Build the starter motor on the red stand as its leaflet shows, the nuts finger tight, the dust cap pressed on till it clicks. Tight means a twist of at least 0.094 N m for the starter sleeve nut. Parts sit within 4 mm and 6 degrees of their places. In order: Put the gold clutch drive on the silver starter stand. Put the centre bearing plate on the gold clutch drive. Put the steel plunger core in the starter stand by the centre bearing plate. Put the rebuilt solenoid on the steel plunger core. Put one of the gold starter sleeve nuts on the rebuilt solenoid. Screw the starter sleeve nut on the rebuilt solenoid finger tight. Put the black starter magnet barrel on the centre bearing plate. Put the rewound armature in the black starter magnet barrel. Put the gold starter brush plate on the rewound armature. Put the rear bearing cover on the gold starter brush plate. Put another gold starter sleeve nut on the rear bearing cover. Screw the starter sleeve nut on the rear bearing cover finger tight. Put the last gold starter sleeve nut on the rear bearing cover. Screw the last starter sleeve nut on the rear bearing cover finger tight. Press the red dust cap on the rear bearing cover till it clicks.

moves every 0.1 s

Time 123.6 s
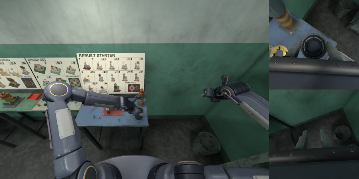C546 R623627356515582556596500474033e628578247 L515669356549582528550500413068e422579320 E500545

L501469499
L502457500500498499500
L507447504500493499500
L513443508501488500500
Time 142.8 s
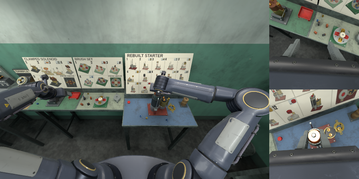C546 R547634373516582555596500473028e603571301 L386626359486582556597500524076e413543258 E500545

R500523498e503514508
R500516498
R499509498
R499504498
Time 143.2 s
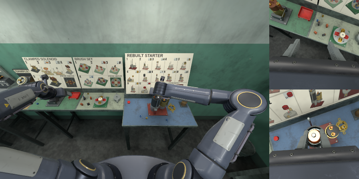C546 R547642373515582555596500473028e604576303 L386626359486582556597500524076e413543258 E500545

R499503498
R500502499
hold
hold
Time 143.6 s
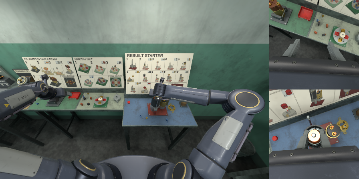C546 R547644373515582555596500473028e604577304 L386626359486582556597500524076e413543258 E500545

R499497498
hold
R500499499500500500510
R500499499
hold
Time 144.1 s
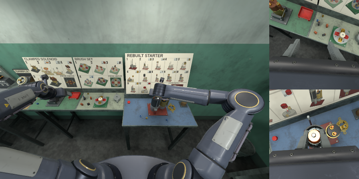C546 R547644373516582555596500473028e604577304 L386626359486582556597500524076e413543258 E500545

hold
hold
hold
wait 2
R500490499
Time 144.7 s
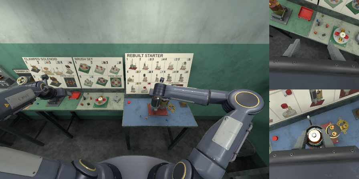C546 R547644373515582555596500473038e604576304 L386626359486582556597500524076e413543258 E500545

R501478499500500500540
R504462499500499500540
R510455499500498500540e506483480
R525461501500492500540e518489470
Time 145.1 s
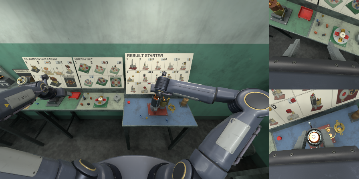C546 R549631373514582556597500475039e605571298 L386626359486582556597500524076e413543258 E500545

R539475501499487500540e528498464
R548486502499483500500e533506461
R549493502499481500500e533514464
R547503502499481500500e531522471
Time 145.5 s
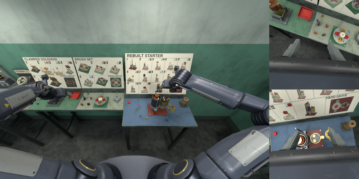C546 R565624374502583556600500497079e617572283 L386626359486582556597500524076e413543258 E500545

R546512501498481500500e529530477
R540523501498481500500
R532533500499481500500
R524542499499481499500
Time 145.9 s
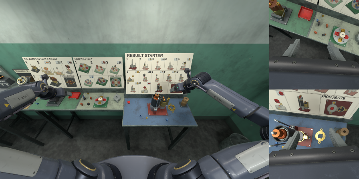C546 R582632375487584553597501523079e627585276 L386626359486582556597500524076e413543258 E500545

R519546498499481499500
R512548499499481499500
R509549498499482499500e509544504
R504549498499481499500
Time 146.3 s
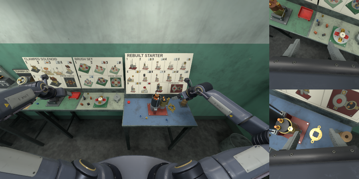C546 R588652375474585546588500548079e633602275 L386626359486582556597500524076e413543258 E500545

R503550497499482499500
R501549497499485499500
R500545497500489499500
R500532498
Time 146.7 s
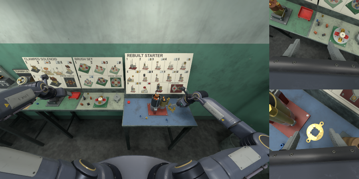C546 R589672374466586539575500566079e633617277 L386626359486582556597500524076e413543258 E500545

R500520499
R500508499500500500500
hold
hold
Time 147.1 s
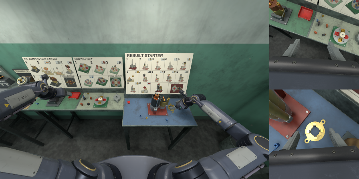C546 R589677374465585538574500567079e633620278 L386626359486582556597500524076e413543258 E500545

hold
hold
hold
R499499500
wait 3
R497505503
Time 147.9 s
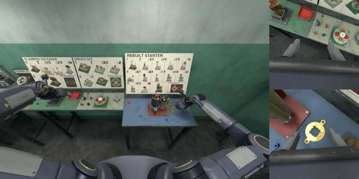C546 R588677374465585538574500567079e633620278 L386626359486582556597500524076e413543258 E500545

R494511506500499499500
R493517507
R495519506e495514510
R497515503e497512505
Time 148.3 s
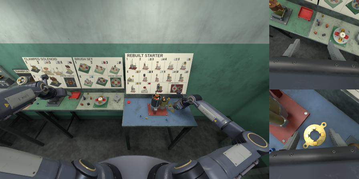C546 R586684377465586538574500568079e632624281 L386626359486582556597500524076e413543258 E500545

R498509500e498508503
hold
hold
hold
R500499499500500500460
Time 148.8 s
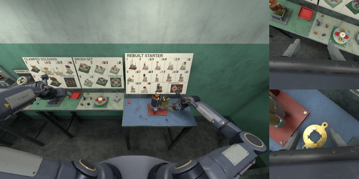C546 R586686377465586538574500568079e631626282 L386626359486582556597500524076e413543258 E500545

R500499499500500500460
R500499499500500500460
hold
R500499499500500500460
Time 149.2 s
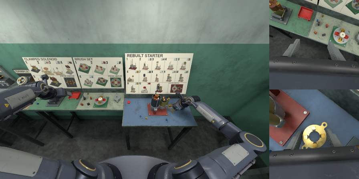C546 R586686377465586538574500568065e631626282 L386626359486582556597500524076e413543258 E500545

R500499499500500500490
R500499499500500500490
R500499499500500500490
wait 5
R500499500500500500515
hold
hold
hold
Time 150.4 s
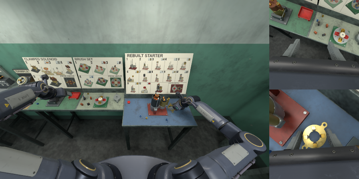C546 R586686377465586538574500568065e631626282 L386626359486582556597500524076e413543258 E500545

hold
hold
R500499498
R500497498
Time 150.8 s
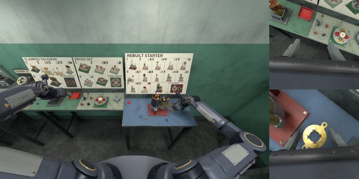C546 R586686377465586538574500568080e631626282 L386626359486582556597500524076e413543258 E500545

R500497498500500500460
R500498499500500500460
R500499499500500500460
hold
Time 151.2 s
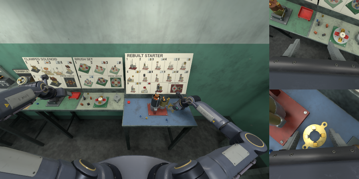C546 R586686377465586538574500568077e631625282 L386626359486582556597500524076e413543258 E500545

R499499499500500500460
R499499499500500500460
R499499499500500500490
R500499499500500500490
R500499499500500500490
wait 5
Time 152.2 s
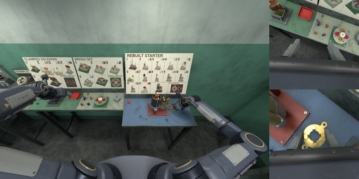C546 R586686377465586537574500568055e631625282 L386626359486582556597500524076e413543258 E500545

R500493499
R500486499
R500473500
R499462500
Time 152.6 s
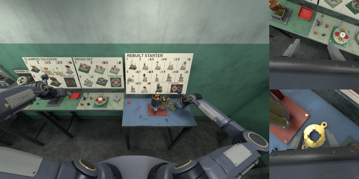C546 R586680377465586537574500567055e632622281 L386626359486582556597500524076e413543258 E500545

R499452499
R500446499e500474499
R500442499
R499443499
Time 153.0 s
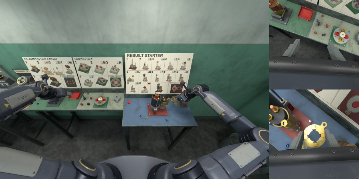C546 R586656377465586537574500568055e632611281 L386626359486582556597500524076e413543258 E500545

R494445500
R487448500
R475451500501499500500
R466456499
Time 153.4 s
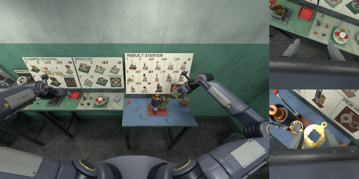C546 R579636377465586538573500568055e629599283 L386626359486582556597500524076e413543258 E500545

R459461498500498500500e486479517
R458465499e485482518
R459476499
R464488499500499500500
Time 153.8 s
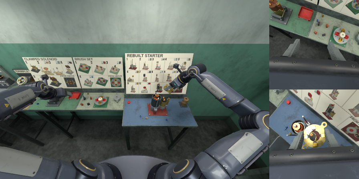C546 R562625377465586537572500569055e623591290 L386626359486582556597500524076e413543258 E500545

R477501499
R491507499
R500506499
R501502498
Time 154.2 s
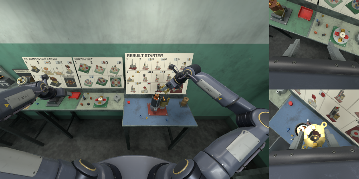C546 R558626377465586536572500570055e622590292 L386626359486582556597500524076e413543258 E500545

hold
hold
R495500498
R489501496
R481502493501500500500
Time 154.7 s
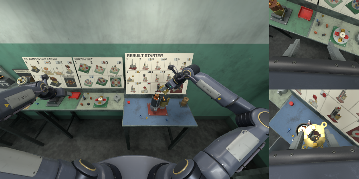C546 R556627376465586536572500570055e621590292 L386626359486582556597500524076e413543258 E500545

R477502491501500501500
R477504491
R480505492
R486507494
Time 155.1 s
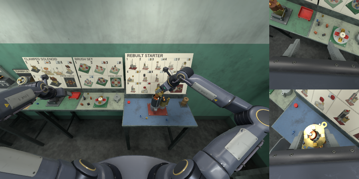C546 R547629374464586537572500570055e620589294 L386626359486582556597500524076e413543258 E500545

R492507496
R497507498
R499505499
R500505499
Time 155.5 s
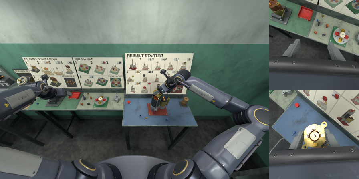C546 R545632373464586537572500570055e620590295 L386626359486582556597500524076e413543258 E500545

R500505499
R500508499
R500510499
R500510499e502509502
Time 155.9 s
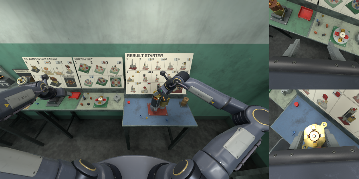C546 R545636373464586537572500570055e620591295 L386626359486582556597500524076e413543258 E500545

R500508499
R500508499
R500509499
R500510499
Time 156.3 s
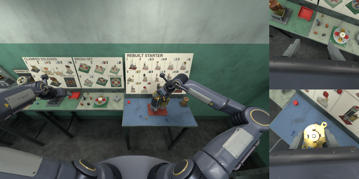C546 R545639373464586537572500570055e621593295 L386626359486582556597500524076e413543258 E500545

R500510499
R500507499
R500504499
hold
